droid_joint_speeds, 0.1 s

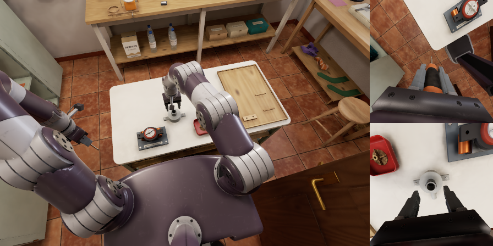R joints -14 75 12 59 0 35 13, 542 -71 126, -1 0 -100, -1 100 0, 60. L joints 27 40 -12 135 -1 17 113, 349 335 310, 0 1 -100, -66 -75 -1, 30. Torso joints 934. Base. Head -13 63. Camera 6 -14 970, 44 -11 -89, -23 -97 0

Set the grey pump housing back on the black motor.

[0.01, 0.02, -0.01, -0.02, 0.00, 0.00, -0.01, 0.36, -0.01, 0.00, 0.00, 0.00, -0.01, 0.00, 0.01, 1.00, 0.000, 0.000, 0.000, 0.00, 0.00, 0.00]
